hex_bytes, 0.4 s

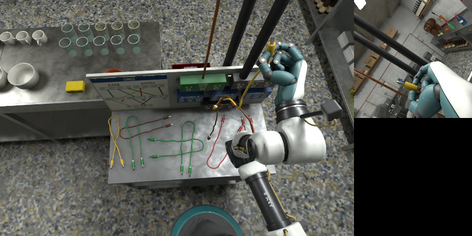R 195 400 320, -65 -5 76, 75 4 66, 2, tips 19 36 105, 19 60 106, 6 46 62, -10 43 55, -23 42 51. Base. Camera 2003, -1 93 36, 100 1 0

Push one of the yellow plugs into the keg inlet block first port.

800800800800800800FFF800800800800800800800800800800800800800800800800800800
